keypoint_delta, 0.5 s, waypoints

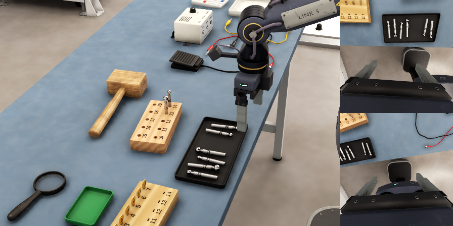R 282 581 1305, 0 100 0, 44 0 90, 110. L 158 670 974, 0 100 0, 44 0 90, 110. Camera 872, -3 56 83, 100 5 0

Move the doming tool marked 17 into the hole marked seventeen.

L463512553470501440528501560
